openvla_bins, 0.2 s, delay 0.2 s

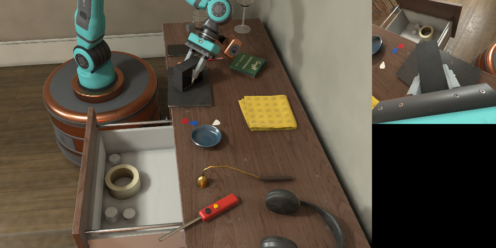R 14 -182 1307, -45 87 22, -70 -49 52, 42. Camera 1064, -1 -72 -69

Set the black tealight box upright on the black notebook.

128 127 128 128 128 128 158
